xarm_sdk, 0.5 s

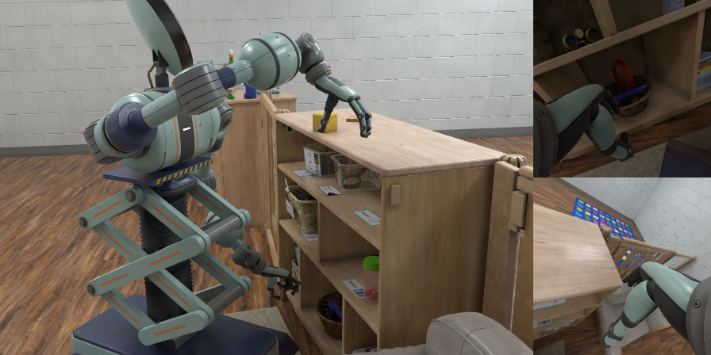R 567 47 896, 0 0 -100, 100 0 0, 96, tips 15 -12 123, 21 106 124, 4 106 125, -13 107 122. L 249 323 227, 31 -7 -95, -68 -71 -17, 25, tips 16 -19 107, 16 -74 108, 6 -44 74, -10 -40 66. Camera 1054 -1187 1146, -48 83 -27, 87 49 -3
right.set_servo_cartesian([566.6, 47.2, 895.8, 180.0, 0.1, 90.0])
right.set_gripper_position(850)
right.move_thumb(14.9, -12.0, 123.1)
right.move_index(21.1, 105.6, 124.2)
right.move_middle(3.9, 106.3, 125.3)
right.move_ring(-12.6, 106.7, 121.6)
left.set_servo_cartesian([249.4, 323.3, 227.0, -169.7, -15.8, -46.5])
left.set_gripper_position(219)
left.move_thumb(16.1, -19.1, 106.9)
left.move_index(16.4, -74.1, 107.5)
left.move_middle(5.9, -43.5, 74.4)
left.move_ring(-9.8, -40.2, 66.0)

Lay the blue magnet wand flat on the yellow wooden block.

right.set_servo_cartesian([566.7, 47.1, 895.0, 179.9, 0.1, 89.9])
left.set_servo_cartesian([289.5, 353.2, 217.4, -168.0, -17.6, -47.6])
left.set_gripper_position(217)
left.move_thumb(16.1, -19.3, 106.9)
left.move_index(16.3, -74.0, 107.5)
left.move_middle(5.9, -43.5, 74.6)
left.move_ring(-9.7, -40.6, 65.7)
